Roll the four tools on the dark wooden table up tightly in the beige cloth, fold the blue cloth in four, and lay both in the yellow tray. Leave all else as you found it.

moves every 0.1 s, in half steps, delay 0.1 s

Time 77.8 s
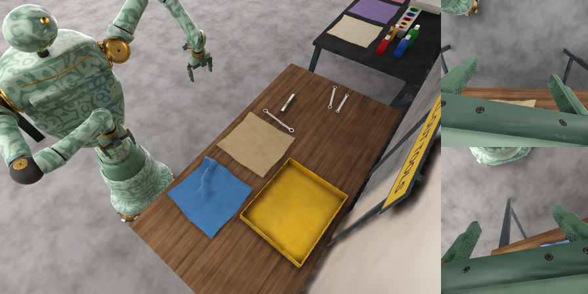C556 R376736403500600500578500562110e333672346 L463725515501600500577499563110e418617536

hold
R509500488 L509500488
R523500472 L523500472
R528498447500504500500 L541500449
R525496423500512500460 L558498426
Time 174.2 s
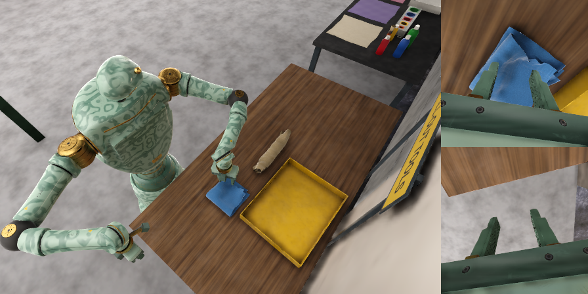C556 R407748296500600500576500435048e335689299 L494764376505600498592494461048e508704447

L475506497499546498500
L482506497499532498500
L490502499500518500500
hold
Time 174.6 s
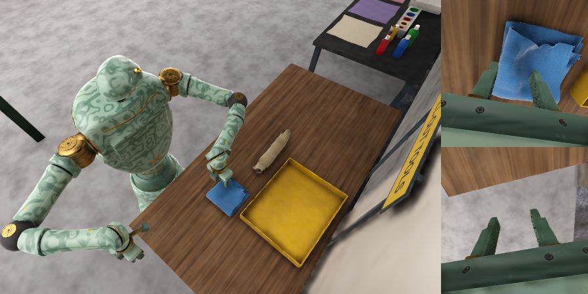C556 R407748297500600500576500435048e335689299 L488765375506600495573493432048e507707446

hold
L500500500
L500502500
L497510502
L495520503
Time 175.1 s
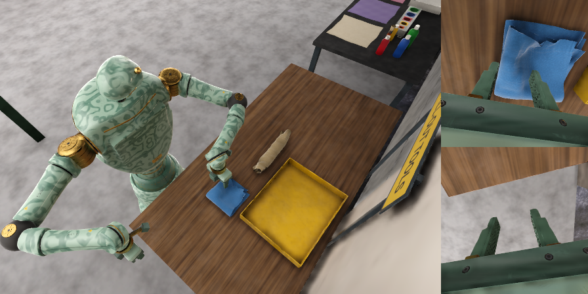C556 R407748297500600500576500435048e335689299 L488766375505600495571493430048e507707446

L494534501
L496544500
L498542501
L498532501
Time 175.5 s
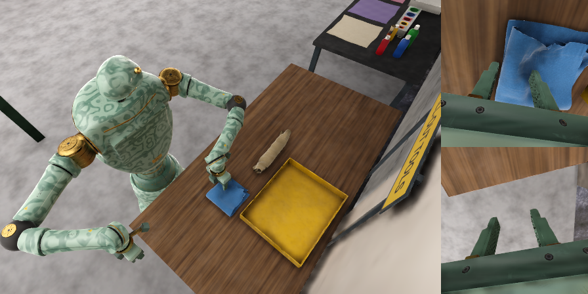C556 R407748297500600500576500435048e335689299 L487771375505600496571493430048e506712446

L498518501
L498510501
hold
hold
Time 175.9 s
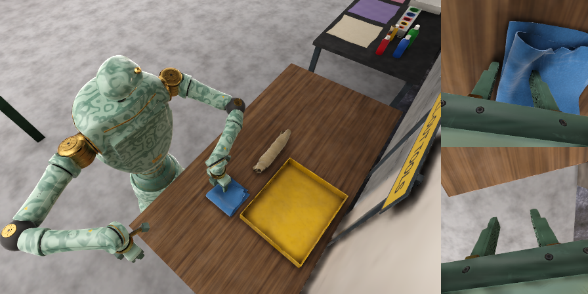C556 R407748297500600500576500435048e335689299 L487777375505600495571493430048e505715446

hold
hold
L500502500
L500504500
L500500500
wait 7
L500502500498500501460
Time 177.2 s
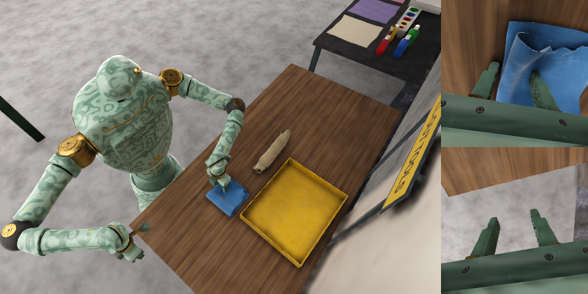C556 R407748297500600500576500435048e335689299 L487777375505600496571493430048e505715446

L500502500498500501460
L498502501500500500465
hold
hold
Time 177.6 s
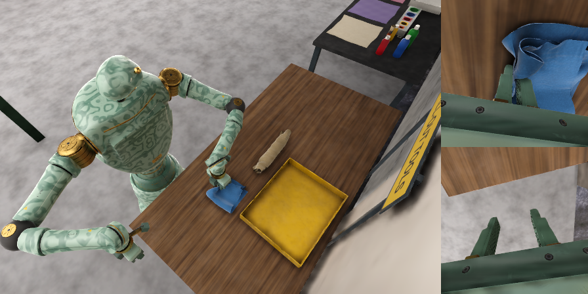C556 R407748297500600500576500435048e335689299 L487777375505600495571493430005e506715446

hold
L499508503
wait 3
L503488501
L508466497
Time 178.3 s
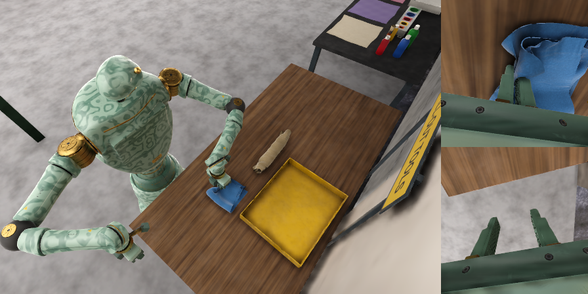C556 R407748297500600500576500435048e335689299 L487776374505600495571493430004e506715446

L515436491
L518410484499500498500
L524402478497500495500
L530404472493500493500
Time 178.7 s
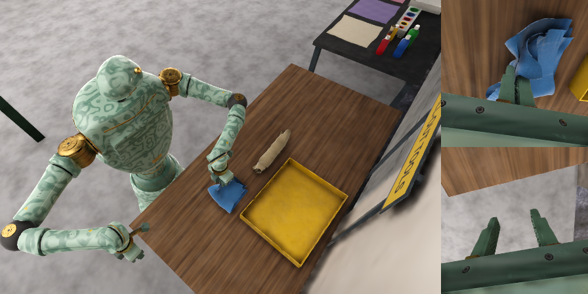C556 R407748297500600500576500435048e335689299 L490762372506600494571492430003e507707445

L536406466490500492500
L536408463489500490500
L534408467491500489500
L529410470491500489500
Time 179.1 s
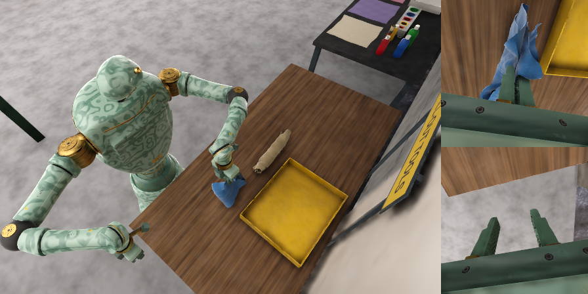C556 R407748297500600500576500435048e335689299 L498742365512599488570483431003e508695442

L522424479492500491500
L513448487494500494500
L507472493
hold
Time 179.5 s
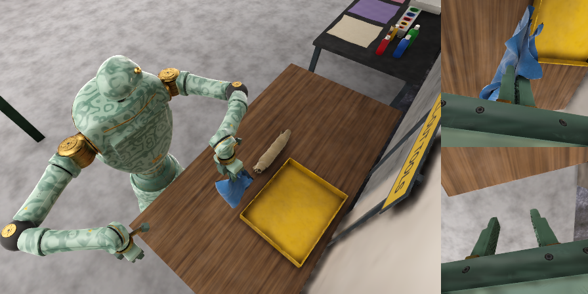C556 R407748297500600500576500435048e335689299 L502728360517597483569476432003e507687440

hold
hold
hold
hold
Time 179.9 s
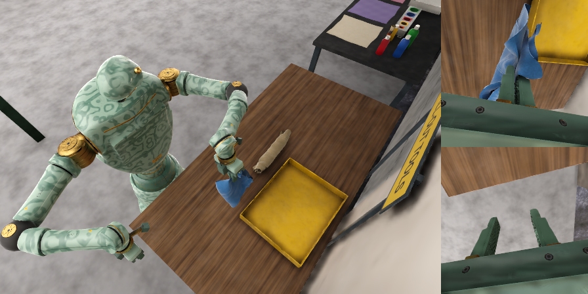C556 R407748297500600500576500435048e335689299 L502727360517597483569476432003e507686439

B502504500
B506514500
L502500503 B510525500
B514535500
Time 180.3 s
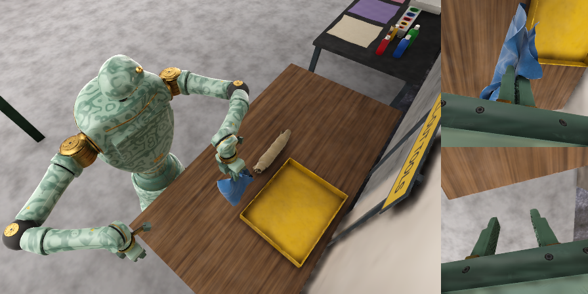C556 R410748298500600501576500435048e337689301 L505727361517597483569476432003e509686441

B518543501
B520548501
B521551500
B522552500
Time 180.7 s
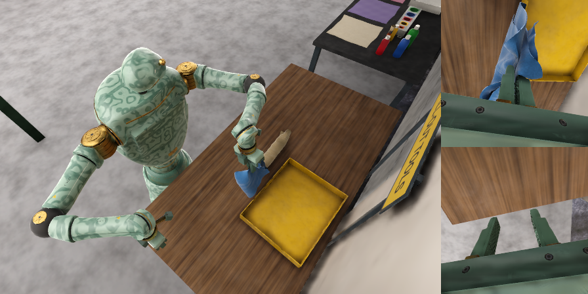C556 R429748307500600500576500435048e354689309 L524727371517597483569476432003e526686449

B521549500
B518543500
B514535500
B510526501
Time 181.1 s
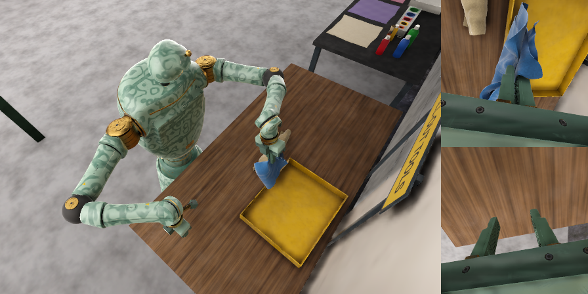C556 R447748316500600500576500435048e374689319 L542728380517597483569476432003e546686459

B506515501
hold
hold
hold
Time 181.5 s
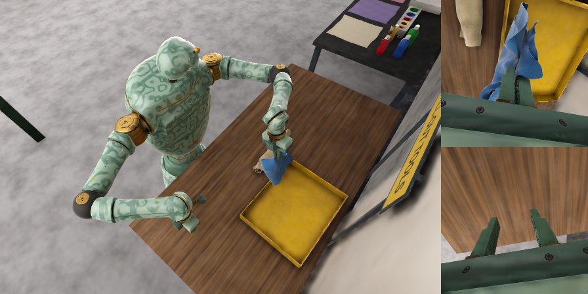C556 R454748320500600500576500435048e382689323 L549727384517597483570476432003e553686463

hold
hold
hold
hold
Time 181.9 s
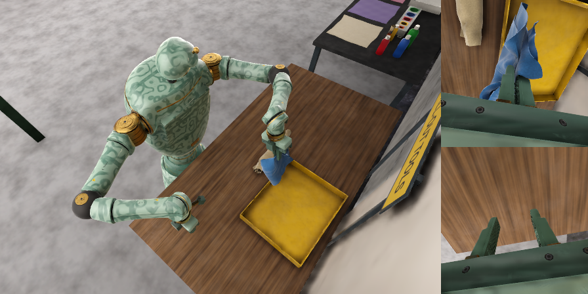C556 R454748320500600500576500435048e382689322 L549727384517597483570476432003e553686463

hold
hold
L506498487494500494500
L513498468488500489500
L523498450481498481500
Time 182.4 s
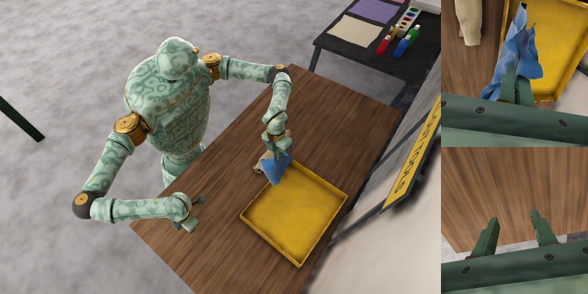C556 R454748320500600500576500435048e382689322 L549727383518597482569474433003e553686463

L529498437475498475500
L533498432473498472500
L534498430472498470500
L537500430472498470500
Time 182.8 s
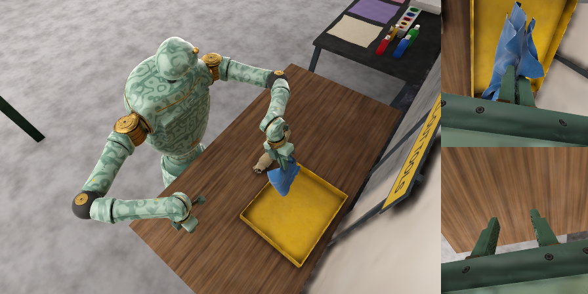C556 R454748320500600500576500435048e382689322 L555727370534589468564453439003e551691458

L539502431472500470500
L542504434472500470500
L543506436471498473500
L549510432474498474500
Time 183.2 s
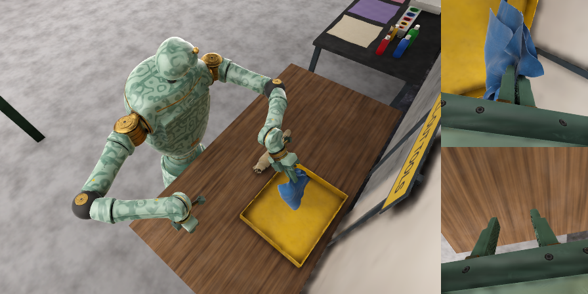C556 R454748320500600500576500435048e382689322 L563728356551572453552431450003e548697452

L557516429475500475500
L563528430478500476500
L560540437480500479500
L548558452486500485500
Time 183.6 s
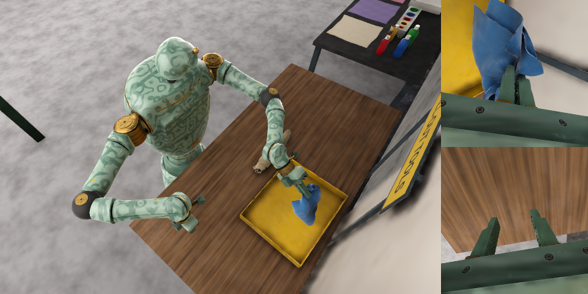C556 R454748320500600500576500435048e382689322 L575732340562553442539415464003e543703445

L534572467
L507584496503500505500e476526480
L481586519514500515500
L467580534521500522500
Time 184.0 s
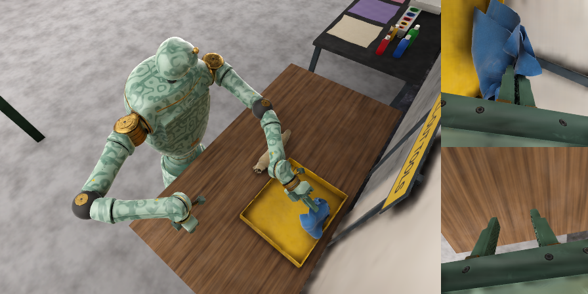C556 R454748320500600500576500435048e382689322 L582746333564548440535412468003e535710437

L460570539523500526500
L459558537524500527500
L460552534527502528500
L461546536528502530500
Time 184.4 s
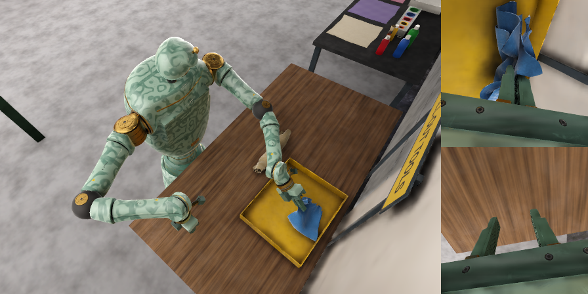C556 R454748320500600500576500435048e382689323 L574762341554567449549426455003e536714440

L459542537527500528500
L463536532523500526500
L470530528520500521500
L480516517512500511500
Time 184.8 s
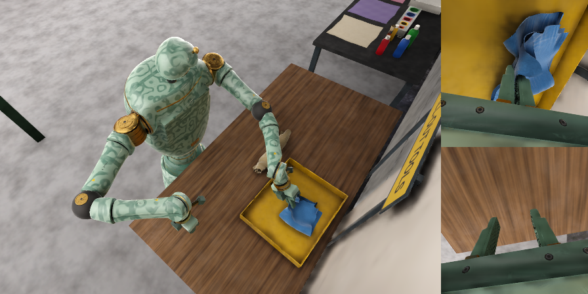C556 R454748320500600500576500435048e382689322 L566772348539585463562447442003e535715439

L490506511506500506525
L496500505
L499496503
hold
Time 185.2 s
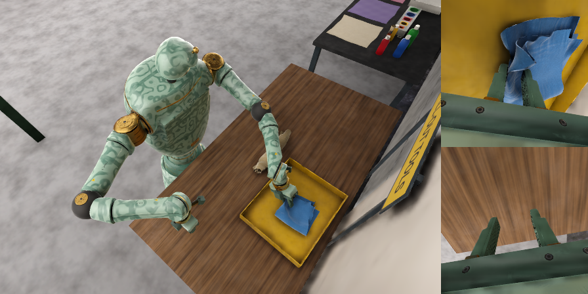C556 R454748320500600500576500435048e382689322 L564774351533589468565454439028e534715439

hold
L498496501
hold
hold
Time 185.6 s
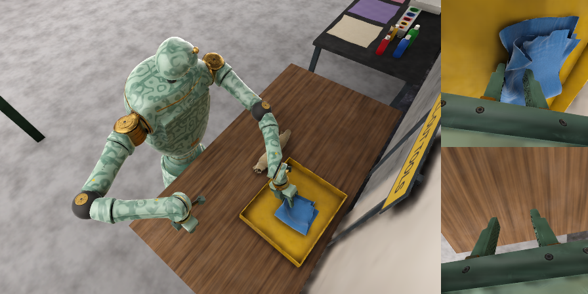C556 R454748320500600500576500435048e382689322 L563773351533589469565454439028e535715439

L500498500
L498498501501500502500
L491498508506500506500
R502500503 L483492518509500511500
R517500520 L475466525513500513500e515476505
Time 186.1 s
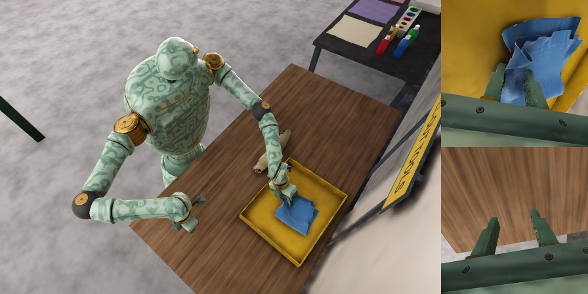C556 R454748320500600500576500435048e382689322 L562773352531591471566458438028e534715439

R539500540500500500540 L473438529514500515500
R562502563 L483422537512500511500
R581504581 L498422550507500507540
R593506593 L511442583507500507540
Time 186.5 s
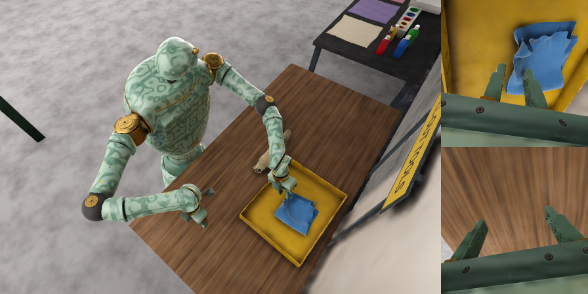C556 R464749330500600500576500435088e390689321 L558760359523595479570469435030e539709442

R595504592 L523470613508498509540
R594506595 L526486630509498511519
R593506593 L526494632511498510500
R592508591 L527500634511498510500
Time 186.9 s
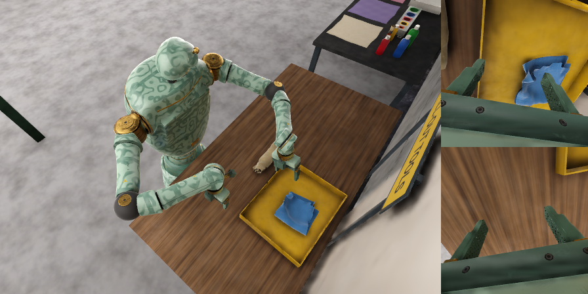C556 R482750347499600500576501435088e415690321 L562754379518597483572475435088e551706460

R593510593 L528502636512498511500
R593510593 L528504636512498511500
R595512592 L527506634510498513500
R595516592 L527510634510498513500
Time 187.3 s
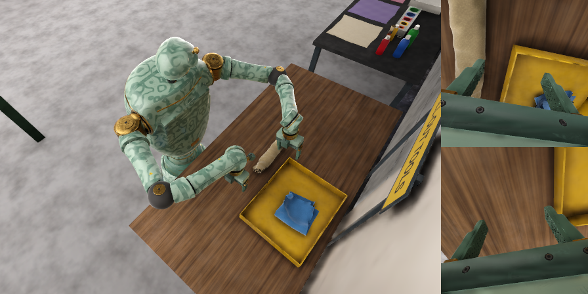C556 R505753369499600500576501435088e440692331 L568755410510599491574487435088e557705484

R594518590 L525516631511498510500
R593522589 L523522625511498510500
R588526584 L521524609509498511500
R571526569 L514520576
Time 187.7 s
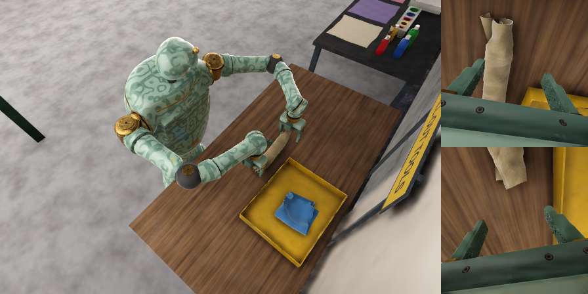C556 R525757388499600500576501435088e461695349 L574759437502600498576497435088e555704506

R550522547 L507512538504500502500
R526512524
L499500503
hold
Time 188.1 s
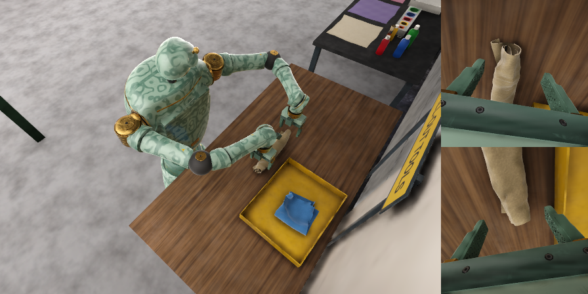C556 R534761397500600500576500435088e471698364 L575761444500600500576500435088e553704513

hold
hold
hold
R500514496500496500500 L491512501500496500500
R499530494500494500500 L485530502500492500500
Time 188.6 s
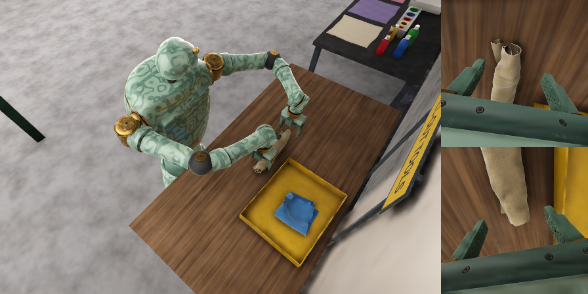C556 R535761397500600500577500436088e471698364 L575761444500600500576500435088e553704513

R499550494500494500500 L486550504500492500500
R498562497500496500500 L490562504
R499558498e496542509 L494560501500498500500
R500544500 L498544501
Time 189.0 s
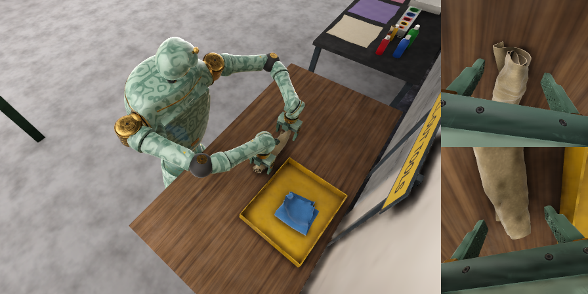C556 R534773395500600500579500439088e470704364 L573773445500600500579500439088e552708514

R500528500 L498528501
R498514501 L498514501
R499504498 L499504498
R499502498
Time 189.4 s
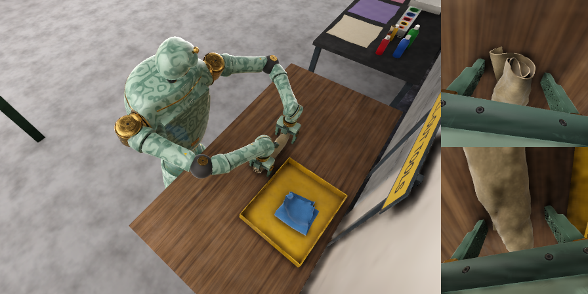C556 R534778395500600500579500439088e470708366 L573778445500600500579500439087e552711513

hold
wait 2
R498500501500500500460 L498502501500500500460
R497500499500500500460 L497502499500500500460
R499500498500500500460 L497502499498500501460
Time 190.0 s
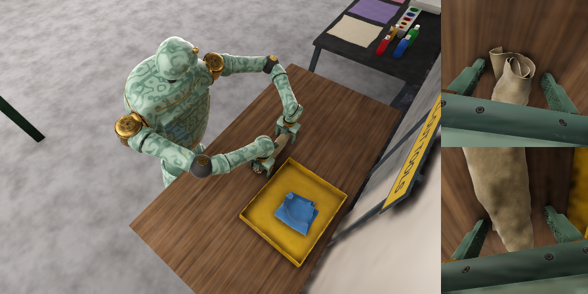C556 R534778395500600500579500439087e470709366 L573778445500600500579500439087e552711513

R500500500500500500460 L497502499498500501460
R501500502500500500460 L500502500500500500490
R500500500500500500490 L502502499500500500490
R499500498500500500495 L501502497500500500490
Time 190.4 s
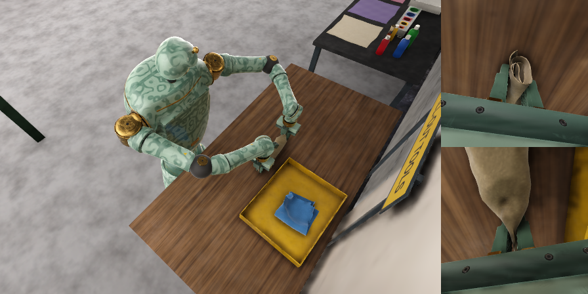C556 R534778395500600500579500439008e470709366 L572778445500600500579500439029e552711513

R500500500 L500502500500500500490
L500502500500500500490
L499502503500500500491
L500502500500500500493
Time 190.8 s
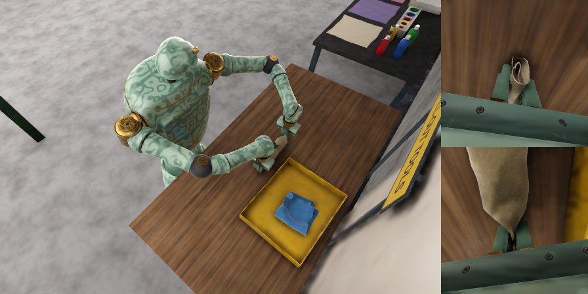C556 R534778395500600500579500439007e470709366 L573778445500600500579500439014e552711513

L500502500500500500493
L500502500500500500494
L497502499500500500494
L497502499500500500494
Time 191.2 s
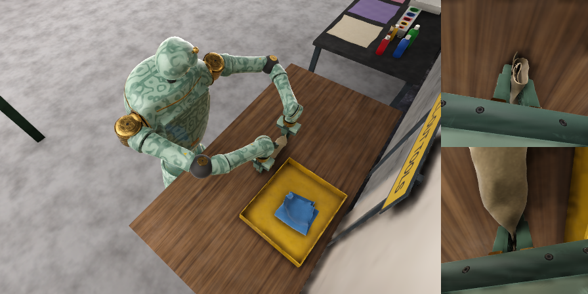C556 R534778395500600500579500439007e470709366 L573778445500600500579500439011e552711513

hold
hold
hold
R501490502 L497494499
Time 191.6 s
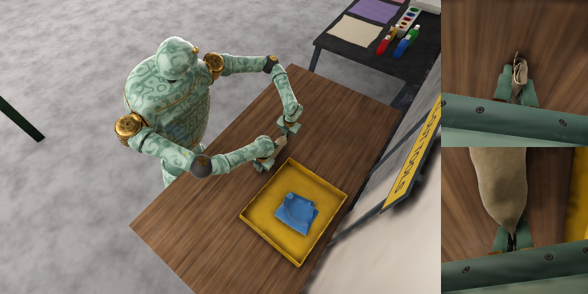C556 R534778395500600499579500439007e470709366 L573778445500600500580500439010e552711513

R501478502 L497480499
R502456503 L498458501
R499436503 L497436499500502500500
R494422499502502499500 L493420493500504500500
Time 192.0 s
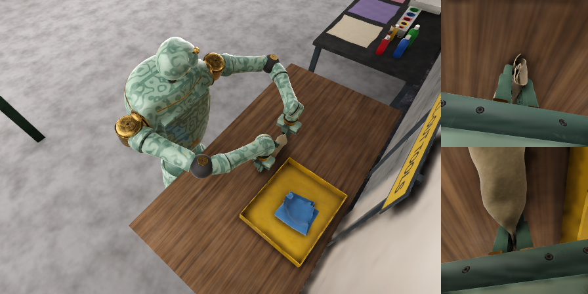C556 R534776395499600499579500439007e470706365 L573775445500600500580500439009e552709514

R488414489502504499500 L489412483498506501500e511460491
R476418468502504499500 L479416462
R462430450500504500500 L466430441500504500500
R456444436500504500500 L459446426500506500500
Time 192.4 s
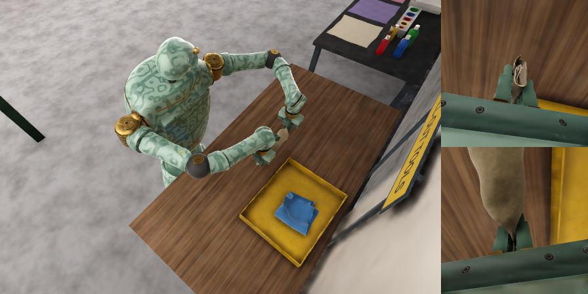C556 R532758392500600500578500437007e468696358 L571757442500600500578500437009e554702512

R451458429501504502500 L457460419500506500500
R450470423503506501500 L455472412498506501500
R450480420e440494438 L458480409498504501500
R452488419500504500500e436498443 L459488408498504501500
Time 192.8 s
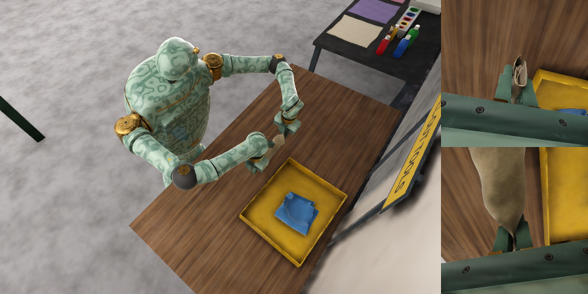C556 R522749377500600500575500434007e457690344 L563749425500600500575500434009e557699497

R455492420500504500500 L461494411498504501500
R464496435500504500500 L467498428498504501500
R475496452 L476498446
R486496478 L488498472497502499500
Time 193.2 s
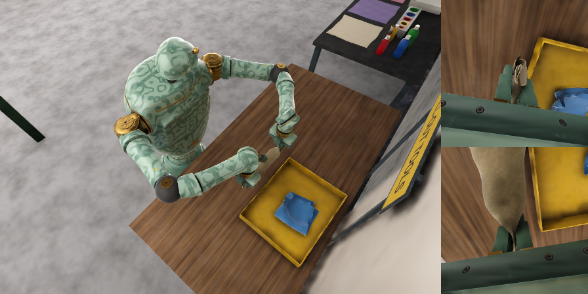C556 R513748362500600500574500432007e445690334 L556748409499600501574501433009e557698479

R496496493
L497496499
hold
R501496502 L499498498
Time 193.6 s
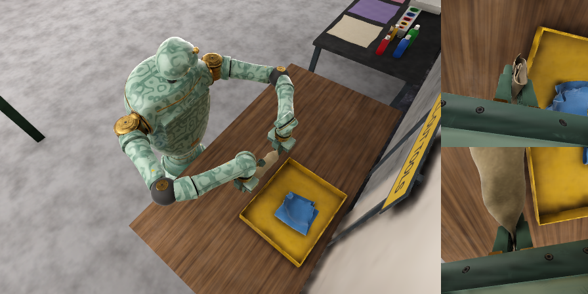C556 R511749357499600500573501432007e443689333 L554748403500600500573500432009e556698476

R510498494501502497500 L508500490
R524502482 L521504480
R539512469 L536512466
R549522458 L545524455
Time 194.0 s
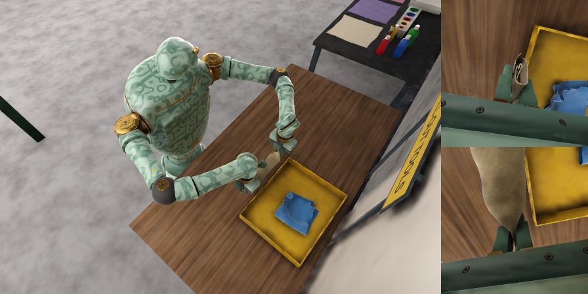C556 R513749355500600500573500431007e444690333 L556749401500600500573500432009e556699473

R550534459 L545536455
R544544465 L540546461
R535556473 L529560470
R526566481 L520568476
